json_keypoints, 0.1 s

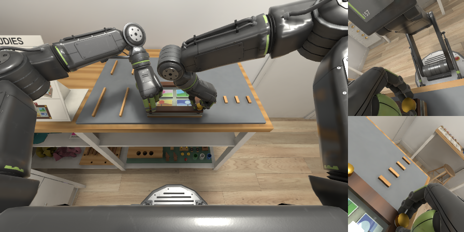R 423 -98 72, 0 -1 -100, 15 -99 1, 18, tips 14 30 124, 25 63 125, 7 63 125, -10 43 56, -22 41 51. L 424 95 71, -1 -1 -100, 92 40 -1, 18, tips 15 -30 124, 24 -62 125, 6 -63 125, -10 -43 56, -22 -42 51. Base. Head 0 54. Camera 97 1 456, 59 0 -81, 0 -100 0
{"right": {"points": [423.1, -96.2, 192.2, 420.1, -78.7, 72.0, 425.8, -116.6, 72.5], "thumb": [13.9, 29.9, 123.9], "index": [24.6, 63.1, 125.3], "middle": [6.5, 63.3, 125.2], "ring": [-9.7, 43.1, 56.1], "little": [-21.7, 41.5, 51.2]}, "left": {"points": [425.0, 95.7, 191.2, 441.7, 102.4, 71.0, 407.1, 87.2, 71.3], "thumb": [14.9, -30.2, 124.2], "index": [24.0, -62.4, 125.1], "middle": [5.9, -63.5, 125.0], "ring": [-10.0, -43.3, 55.7], "little": [-21.8, -41.6, 51.1]}, "base": [0.0, 0.0, 0.000], "head": [-0.002, 0.942]}

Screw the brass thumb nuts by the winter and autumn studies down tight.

{"right": {"points": [423.5, -97.0, 193.1, 419.8, -77.1, 72.9, 426.6, -120.0, 73.4], "thumb": [14.9, 25.9, 123.9], "index": [24.6, 67.1, 125.3], "middle": [6.5, 66.3, 125.2], "ring": [-9.8, 43.3, 56.0], "little": [-21.2, 41.1, 51.6]}, "left": {"points": [425.5, 92.9, 192.0, 444.5, 102.0, 71.9, 404.9, 84.1, 72.2], "thumb": [14.9, -26.2, 124.2], "index": [24.0, -66.4, 125.1], "middle": [6.0, -67.5, 125.0], "ring": [-10.1, -43.6, 55.4], "little": [-21.3, -41.0, 52.0]}, "base": [0.1, 0.0, 0.000], "head": [0.000, 0.941]}
